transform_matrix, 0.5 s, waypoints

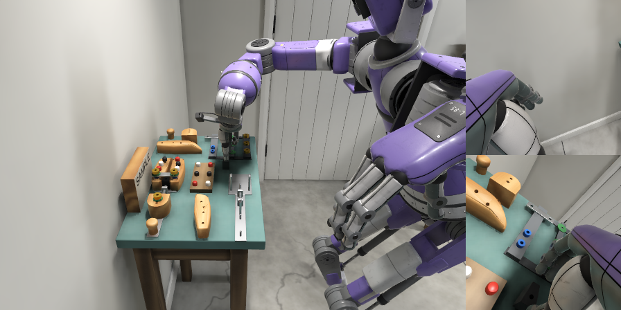R 466 -155 52, 0 6 -100, -1 -100 -6, 41, tips 15 19 124, 24 74 125, 6 74 125, -10 41 66. L 269 441 332, 0 0 -100, -98 -18 0, 96, tips 15 12 123, 21 -106 124, 4 -106 125, -13 -107 122. Base. Camera 438 709 573, 1 -85 -52, -100 -1 0
right matrix: 1.000 -0.009 -0.003 0.466 -0.009 -0.998 0.065 -0.155 -0.003 -0.065 -0.998 0.052; gripper: 0.041; thumb: 0.015 0.019 0.124; index: 0.024 0.074 0.125; middle: 0.006 0.074 0.125; ring: -0.010 0.041 0.066
left matrix: 0.177 -0.984 -0.005 0.269 -0.984 -0.177 0.000 0.441 -0.001 0.005 -1.000 0.332; gripper: 0.096; thumb: 0.015 0.012 0.123; index: 0.021 -0.106 0.124; middle: 0.004 -0.106 0.125; ring: -0.013 -0.107 0.122
base: 0.000 0.000 0.000

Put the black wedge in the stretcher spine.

right matrix: 1.000 -0.017 0.001 0.468 -0.017 -0.997 0.073 -0.154 0.000 -0.073 -0.997 0.031; thumb: 0.015 0.018 0.124; index: 0.024 0.075 0.125; ring: -0.009 0.041 0.066
